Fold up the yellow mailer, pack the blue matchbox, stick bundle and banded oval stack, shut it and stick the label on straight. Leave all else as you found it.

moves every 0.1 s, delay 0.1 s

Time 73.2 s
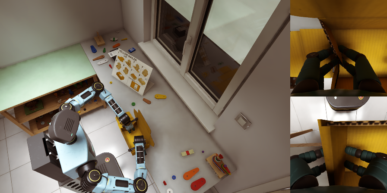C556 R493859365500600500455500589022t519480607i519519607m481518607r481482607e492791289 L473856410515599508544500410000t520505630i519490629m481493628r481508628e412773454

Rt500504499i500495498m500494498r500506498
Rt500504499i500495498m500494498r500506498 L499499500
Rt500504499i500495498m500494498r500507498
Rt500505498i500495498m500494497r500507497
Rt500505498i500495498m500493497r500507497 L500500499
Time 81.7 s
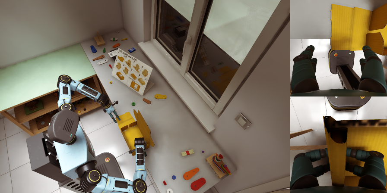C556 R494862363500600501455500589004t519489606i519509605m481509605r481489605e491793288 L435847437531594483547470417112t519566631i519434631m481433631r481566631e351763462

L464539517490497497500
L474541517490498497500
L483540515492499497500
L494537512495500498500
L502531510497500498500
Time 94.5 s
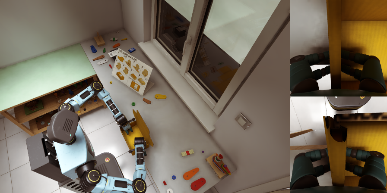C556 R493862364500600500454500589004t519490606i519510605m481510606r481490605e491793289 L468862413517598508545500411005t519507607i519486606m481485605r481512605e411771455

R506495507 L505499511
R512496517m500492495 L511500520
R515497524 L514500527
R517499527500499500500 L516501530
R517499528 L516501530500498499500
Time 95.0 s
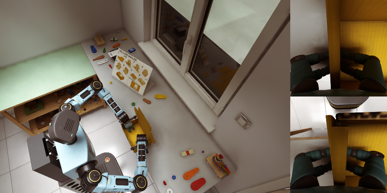C556 R498861370500600500454500589004t519490607i519510606m481510606r481490606e491793293 L472861419518598509545500411005t519508608i519486607m481485605r481512605e410771456

R517499528 L516501530
R517499527 L516501530
R518500527 L517501530
R518500528501499500500 L517501530501499499500
R517500526 L515501528
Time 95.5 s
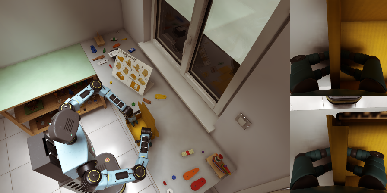C556 R506861383500600500453500589004t519490607i519510606m481510606r481490606e490792308 L479861432518598509546500411005t519508608i519486607m481485605r481512605e409770457

R511499518 L510501520
R506499508
Ri500493495
hold
hold
R499500499
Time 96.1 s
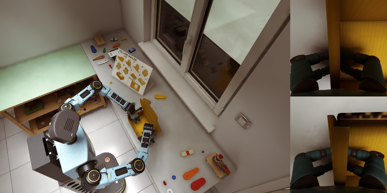C556 R509861389500600500453500588004t519490607i519510606m481510606r481490606e488790317 L483861438518598509546500411005t519508608i519486607m481485605r481512605e410770456

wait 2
R500499499
Rt500502498i500496497m500495497r500504497 Lt500497498i500502499
R500499498t500501500i500499500m500499500r500501500 L500500500t500499500i500501500
R500498498t500498500i500502500m500502500r500498500 L500499500t500502500i500498500m500498500r500502500
R500496498t500496500i500504500m500504500r500496500 L500497500t500504500i500496500m500496500r500504500
R500490498t500492500i500508500m500508500r500492500 L500491500t500511500i500492500m500492502r500509501
R500478498t500490501i500511501m500511501r500489502 L500478500t500512499i500491501m500492503r500508502
R499465499m500510501 L500465499t500513500i500495502m500496503r500507503
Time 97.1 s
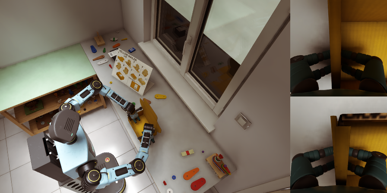C556 R510860389500600500453500588013t519485607i519515607m481515607r481486606e489790316 L483860438518598510547500411014t519513608i519483607m481482605r481515605e409770456

R499456499i500505502m500505502 L499456499t500506500m500498502
R498453497t500498501i500502501 L497453499499500501500t500502501r500503502
R495452493r500499501 L492452499497500505500
R491453487r500499501 L486452499495500509500
R487453480 L479452499493500514500i500499500
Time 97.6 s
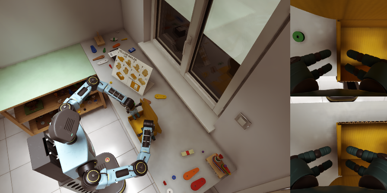C556 R509841388500600501453499588029t519477609i519523609m481523609r481478608e493784312 L482842438517598509547500412030t519523609i519477609m481477608r481522609e405762460

R486459478 L477458499492500515500m500500501
R490474485499500500500e506490488 L483473499494500511500
R495489493 L492488499497500506500
hold
hold
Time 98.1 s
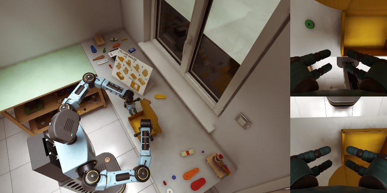C556 R505826381501600501453500588030t519477609i519523609m481523609r481477609e496780305 L474827438501600500547499412030t519523609i519477609m481477609r481523609e402756461

hold
hold
hold
R499499498 L499499499
hold
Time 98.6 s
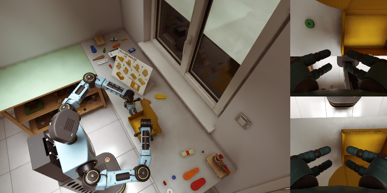C556 R505826381500600500453500588030t519477609i519523609m481523609r481477609e496780305 L474827438500600500547500412031t519523609i519477609m481477609r481523609e402756461

L498499499
hold
hold
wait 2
Lt500503505i500497505m500496505r500504505
Lt500514516i500485516m500485516r500515516
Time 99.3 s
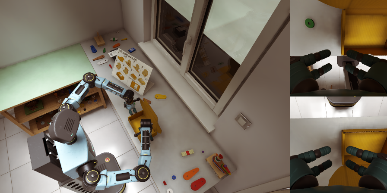C556 R505826381500600500453500588030t519477609i519523609m481523609r481477609e496780305 L474827438500600500547500412031t519523609i519477609m481477609r481523609e402756461

Lt500528521i500470521m500469521r500531521
Lt500536516i500465517m500465517r500535517
Lt500526507i500470508m500470508r500530508
hold
Lt500506500
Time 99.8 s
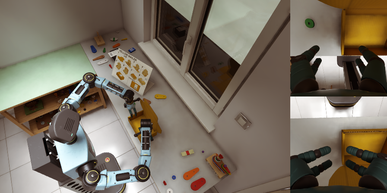C556 R504826381500600500453500588030t519477609i519523609m481523609r481477609e496780305 L474827438500600500547500412103t519560632i519442631m481442632r481558631e402756461

hold
hold
Rt500496505i500503505m500503505r500496505
Rt500485516i500515516m500515516r500485516
Rt500471521i500531522m500531521r500469521
Rt500464516i500536517m500535517r500465517
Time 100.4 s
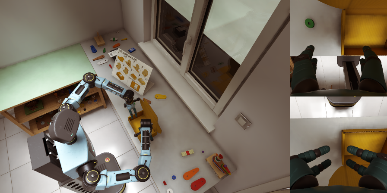C556 R504826381500600500453500588039t519472616i519527614m481527615r481473615e496780305 L474827438500600500547500412112t519566631i519433631m481434631r481566631e402756461

Rt500475507i500530508m500530508r500470508
hold
Rt500494500
hold
R499498499 L499498500t500497500i500504500m500504500r500496500
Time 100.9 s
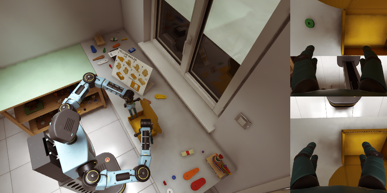C556 R504826381500600500453500588112t518436632i519566631m481566631r481434631e496780305 L474827438500600500547500412112t519566632i519433631m481434631r481566631e402756461

R499482499501500498500 L495487512501498498500t500488500i500512500m500512500r500487500
R499461499503500495500 L489472528502497497500i500512500e478487507
R498444499504500493500 L484460540502496495500t500490499i500511500m500510499r500488500
R497438499504500493500e508465498 L482456544502495495500t500490499i500511499m500510499r500489499
R498437498504500493500e508455497 L482455544502495495500t500489500i500511500m500511500r500488500
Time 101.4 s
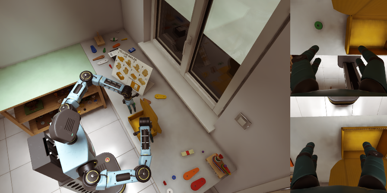C556 R505815381505600503453500588112t518434632i519566631m481566631r481434631e497776304 L471819446504600501549499413092t519554632i519446631m481445632r481554631e395753463

R499437498504500493500e506450497 L483455544503495495500t500490500i500511500m500511500r500495500
R499437498504500493500e502450497 L483455544503495495500t500496500i500505500m500506500r500494500e483491502
R499437498504500493500e499449498 L483455544503495495500t500499500m500502500r500497500
R499438498504500493500e496453500 L482455544503495495500t500498500i500503500m500503500r500496500
R499439499503500494500e493454499 L482454545503495494500t500493500i500509500m500509500r500491500
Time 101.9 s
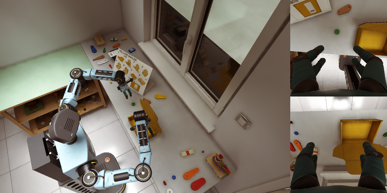C556 R504787381517598509453500588112t518434632i519566631m481567631r481434631e500754302 L464799467512599505556497417070t519543631i519457631m481457631r481543631e381749465

R499455499503500495500e494467498 L483455545503495495500t500499500i500502500m500502500r500497500
R499476499e496481500 L483455544503495495500r500501500
L484455544503495495500t500502500r500503500
L484456542503495495500i500498500
L488467531
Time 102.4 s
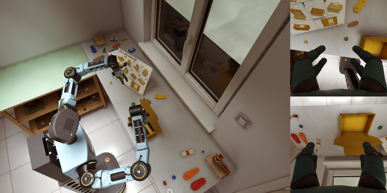C556 R504770381523596513453500588112t518434632i519566631m481567631r481434631e498741302 L456779488520597510562495421065t519541631i519460631m481460631r481540631e373746465

L493483515502498498500
L498494504
hold
hold
hold
